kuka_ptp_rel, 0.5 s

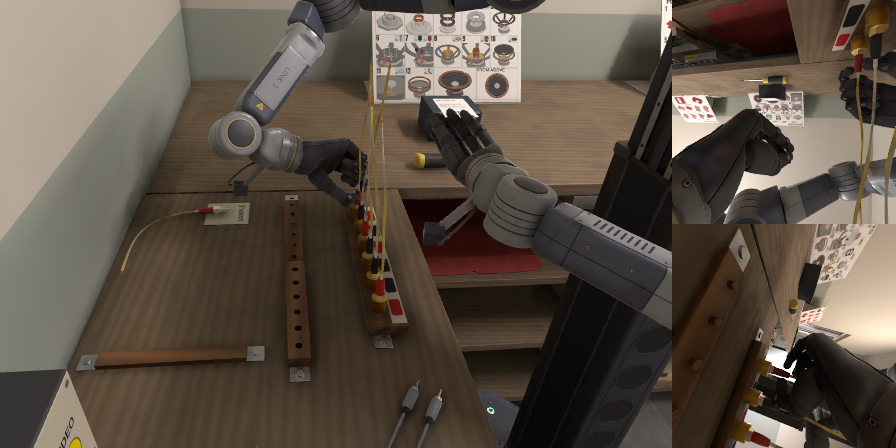R joints 27 77 -121 67 -55 113 -38, 296 -171 60, -72 47 -50, -55 -84 0, 7, tips 17 31 107, 18 63 108, 7 43 74, -10 40 66, -22 39 60. L joints -50 -25 -4 120 79 -39 136, 197 -151 196, 34 -82 46, 48 57 66, 0, tips 15 -41 123, 22 -51 126, 4 -50 125, -12 -51 122, -27 -53 109. Torso joints 631. Base. Camera 466 542 493, -14 -82 -56, -99 15 3

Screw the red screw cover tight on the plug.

R: PTP_REL {A1 0.04, A2 0.07, A3 0.02, A4 0.08, A5 0.03, A6 0.03, A7 0.03}
R: GRIP(0.0)
R: SET_thumb({thumb_x -0.1, thumb_y 4.8, thumb_z 0.0})
R: SET_index({index_x 0.0, index_y -6.2, index_z -0.3})
